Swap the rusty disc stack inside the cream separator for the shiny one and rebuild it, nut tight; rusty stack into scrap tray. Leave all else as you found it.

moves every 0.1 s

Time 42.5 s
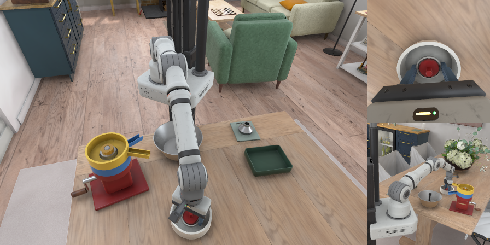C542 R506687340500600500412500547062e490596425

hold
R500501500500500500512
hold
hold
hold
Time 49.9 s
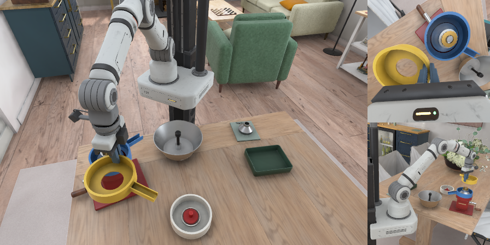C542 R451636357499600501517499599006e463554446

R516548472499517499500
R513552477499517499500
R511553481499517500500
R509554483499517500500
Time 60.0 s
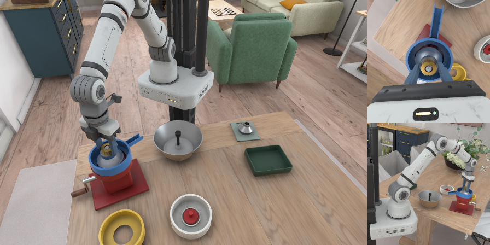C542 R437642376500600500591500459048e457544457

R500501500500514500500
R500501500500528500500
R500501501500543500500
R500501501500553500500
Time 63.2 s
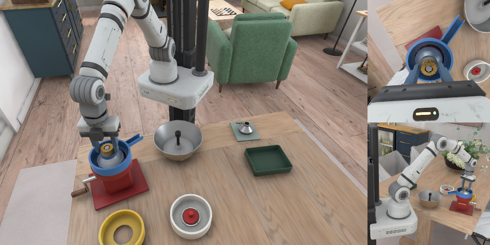C542 R437642376500600500600500499047e457544457

R500501501500505501460
R500501501500501501460
hold
hold
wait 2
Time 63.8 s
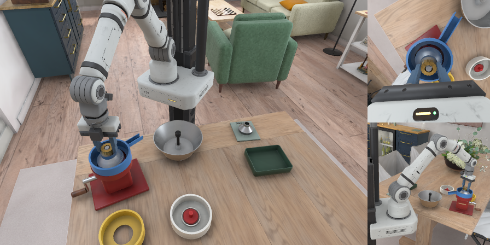C542 R437642376500600500600500494040e457544457

R500501501500486500500
R500501500500471500500
R500501500500455500500
R500501500500446500500
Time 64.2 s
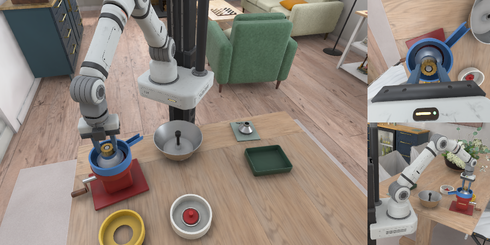C542 R437642376500600500596500528040e457544457

R500501500500441500500
R500501500500440500500
R500501500500439500500
R500501500500439500500
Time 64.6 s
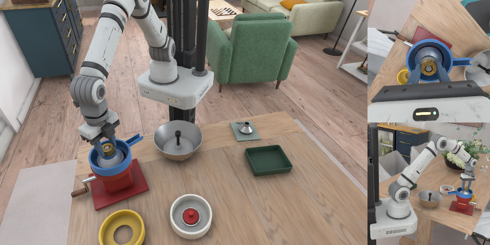C542 R437642376500600500544500590040e457544457

R500501500500439500500
R500501500500440500500
R500501500500440500500
R500501500500440499500
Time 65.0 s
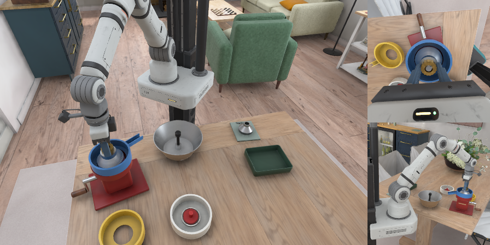C542 R437642376499600500463500593040e457544457

R500501500500439499500
R500501500500439500500
R500501500500440500500
R500501500500440499500
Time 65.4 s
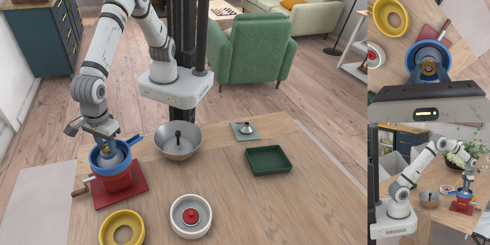C542 R437642376500600500406500535040e457544457

R500501500500440499500
R500501500500440499500
R500501500500440499500
R500501500500439499500
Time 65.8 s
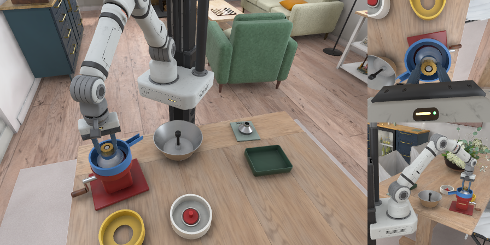C542 R437642376500600500407500464040e457544457

R500501500500439499500
R500501500500440499500
R500501500500440499500
R500501501501440499500
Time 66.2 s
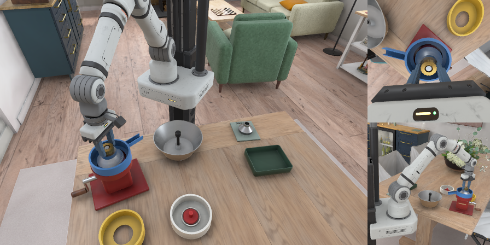C542 R437642376500600499473500404040e457544457

R500501501501439500500
R500501501500439500500
R500501501501439500500
R500501501501441500500
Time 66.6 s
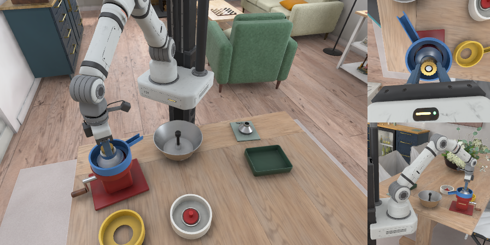C542 R437642376500600500554500416040e457544457

R500501501500449500500
R500501501500460500500
R500501501500477500500
R500501501500490500500
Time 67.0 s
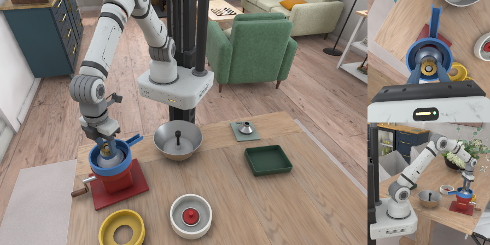C542 R437642376500600500591500458040e457544457

hold
hold
R500501501500501500510
R500501501500501500509
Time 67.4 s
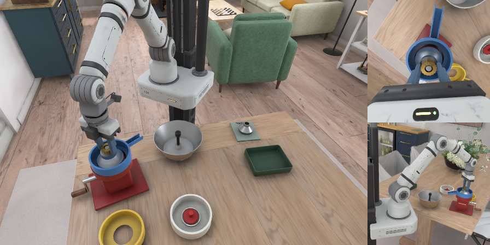C542 R437642376500600500592500460040e457544457

hold
R500501500
R500501499500503500500
R500501500500514500500
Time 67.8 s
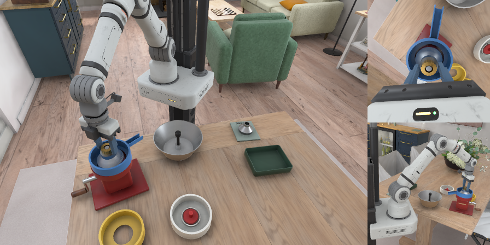C542 R437642376500600500591500458049e457544457

R500501500500528500500
R500501500500543500500
R500501500500553500500
R500501500501559500500
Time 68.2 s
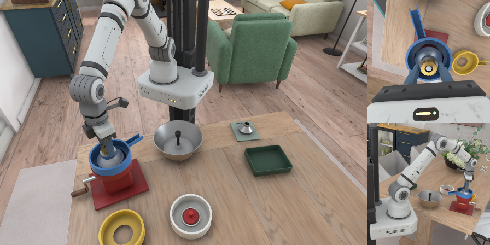C542 R437642376500600500557500418049e457544457

R500500500501560500500
R500501500500560500500
R500501501500560501500
R500501501500560501500
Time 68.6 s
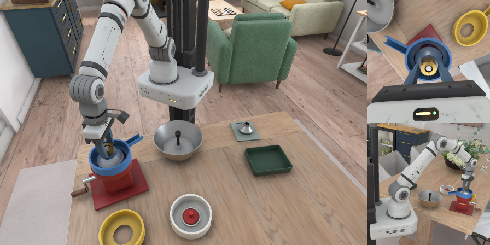C542 R437642376500600500478500402049e457544457

R500501500500560500500
R500501500500560500500
R500501500500560500500
R501501500500559500500
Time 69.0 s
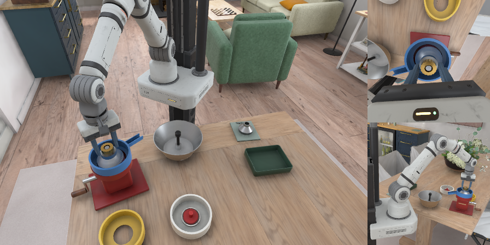C542 R437642376500600500419500441049e457544457

R501501500500559500500
R500501500501560500500
R500501500501560500500
R500501500500560500500
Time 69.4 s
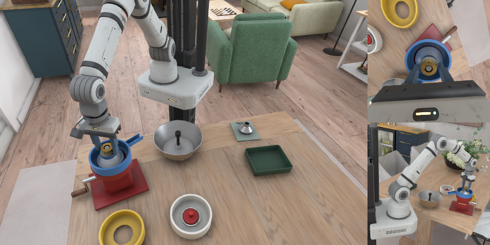C542 R437642376500600500405500530049e457544457

R500500500500560500500
R500500501500560500500
R500501500500560500500
R500501500500560501500
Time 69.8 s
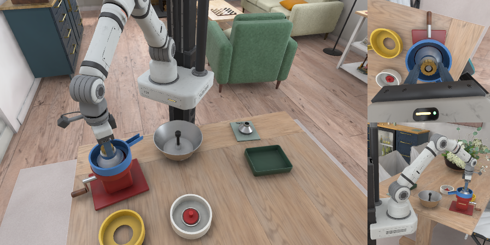C542 R437642376500600500457500590049e457544457

R500501500500560501500
R500501500500559500500
R500501500500559500500
R500501501500560500500
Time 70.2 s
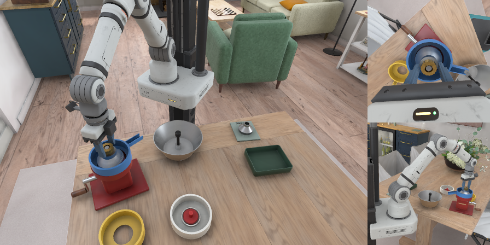C542 R437642376500600500537500593049e457544457

R500501501500560500500
R500501500500560500500
R500501500500558501500
R500501500500551501500
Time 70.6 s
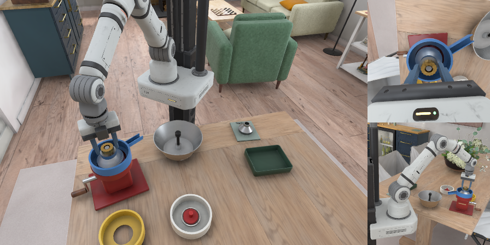C542 R437642376500600500593500536049e457544457

R500501500500540500460
R500501500500526500460
R500501500500514500460
R501501500500505500460
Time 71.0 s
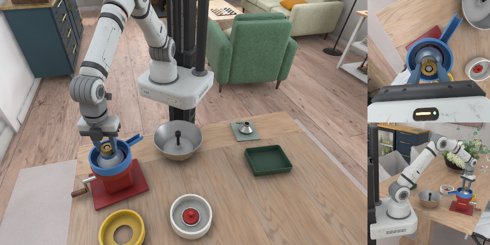C542 R437642376500600500600500495038e457544457

R500500501500501500462
hold
hold
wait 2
R500500501500486500500
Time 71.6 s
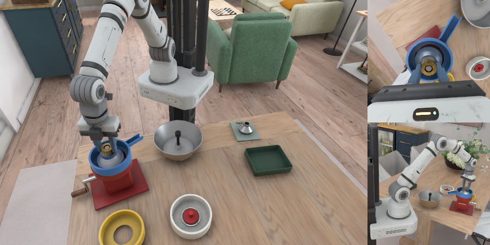C542 R437642376500600500600500494037e457544457

R500500501500471500500
R500500501500455500500
R500500501500446500500
R500500501500440500500
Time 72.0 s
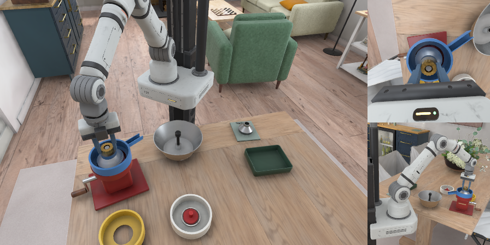C542 R437642376499600500589500547037e457544457

R500500501500439499500
R500500500500439499500
R500500500500440499500
R500500500500440499500
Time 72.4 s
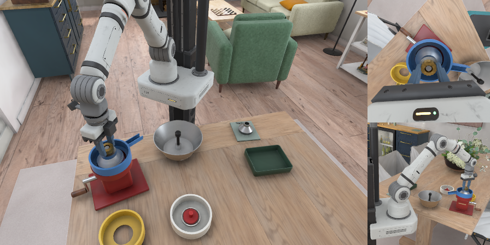C542 R437642376499600500534500594037e457544457

R500500500500440499500
R500500500500439499500
R500500500500439499500
R500500500500440499500
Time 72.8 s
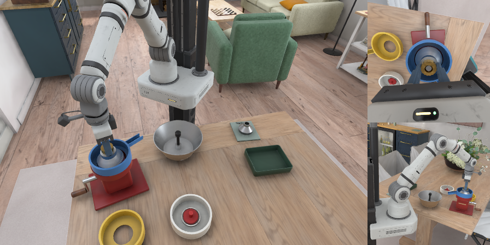C542 R437642376499600499454500589037e457543457

R500500500501440499500
R500500500501440499500
R500500500500439499500
R500500500500439500500
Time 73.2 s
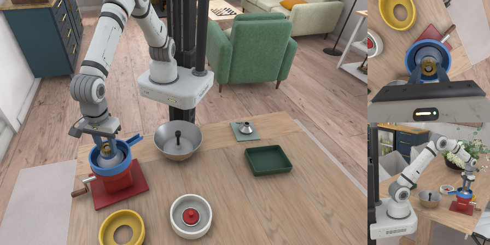C542 R437642376500600499401500515037e457543457

R500500500500440500500
R500500500500440500500
R500500500500440500500
R500500500501439500500
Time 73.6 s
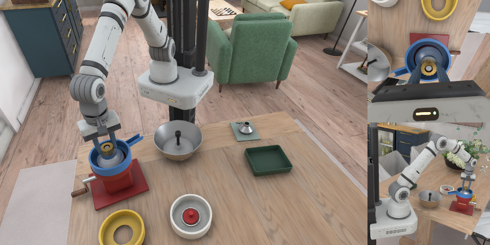C542 R437642376500600499416500446037e457543457

R500500500501439500500
R500500500500440500500
R500500500500440500500
R500500500501440500500
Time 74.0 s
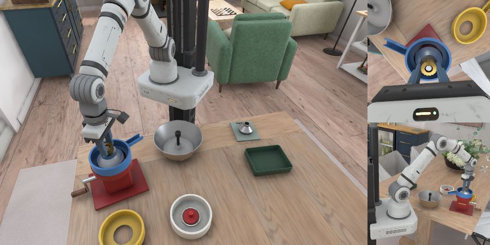C542 R437642376500600500494500400037e457543457

R500500501500439500500
R500500501500439500500
R500500501501441500500
R500500501501449500500
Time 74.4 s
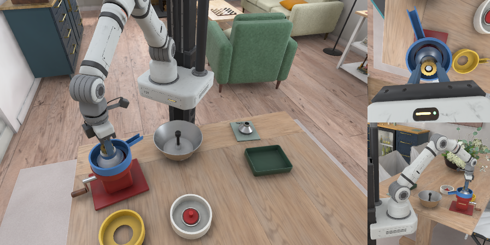C542 R437642376500600500570500428037e457544457

R500500501500460500500
R500500501500477500500
R500500501501491500500
hold
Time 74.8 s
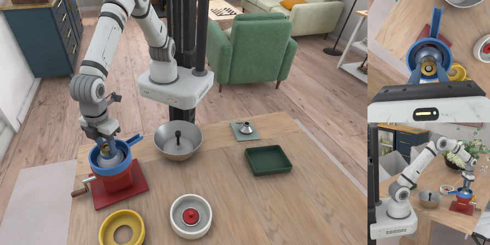C542 R437642376500600500591500459037e457544457

hold
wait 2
R500500501500500500511
hold
hold
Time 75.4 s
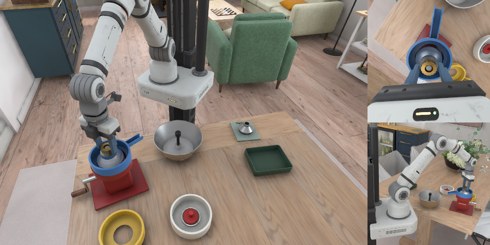C542 R437641376500600500591500459048e457543458

R500502500501500500500
R500502500501507500500
R500501500500520500500
R500500500500536500500
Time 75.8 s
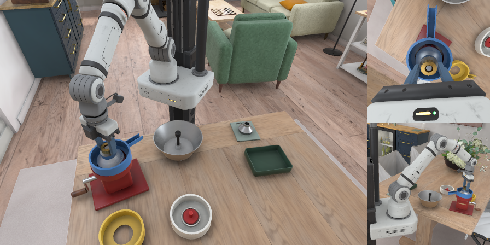C542 R437641376500600500583500444048e457544457

R500501500500549500500
R500501500500557500500
R500501500500560500500
R500501500500560500500
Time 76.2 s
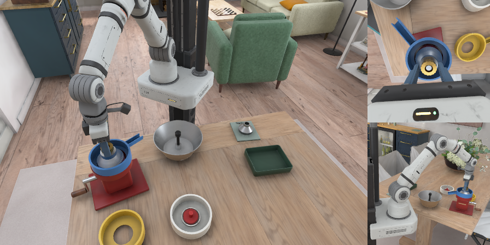C542 R437641376501600500519500402048e457544457

R500501500501560500500
R500501500501560500500
R500501500500560501500
R500501501500559501500
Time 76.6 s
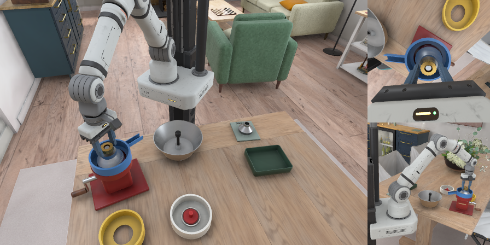C542 R437642376500600500441500419048e457544457

R501501501500559500500
R500501500500560500500
R500501500500560500500
R500501500500560500500
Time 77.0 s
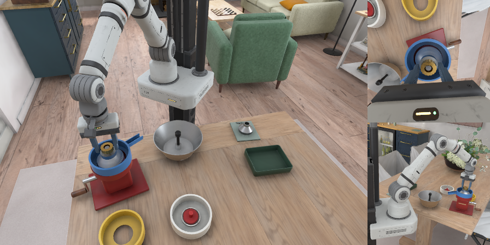C542 R437642376500600500402500478048e457543457

R500501500500560500500
R500501500500560500500
R500501500500560500500
R501501500500560500500
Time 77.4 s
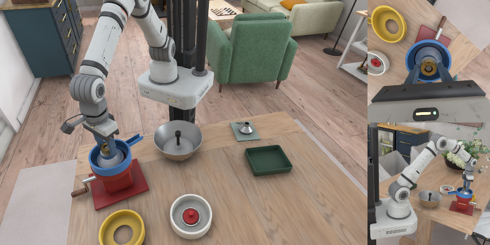C542 R437641376500600499425500566048e457543458

R500500500500560500500
R500501500500560500500
R500501501500560500500
R500501501500559500500
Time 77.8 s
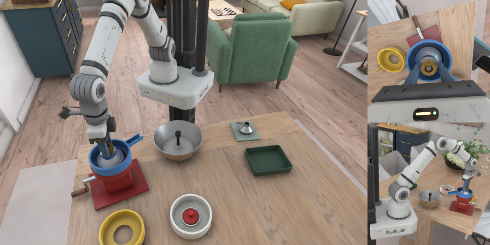C542 R437641376500600500497500600048e457543457

R500501500500559500500
R500501500500560500500
R500501500500560500500
R500500500500560500500
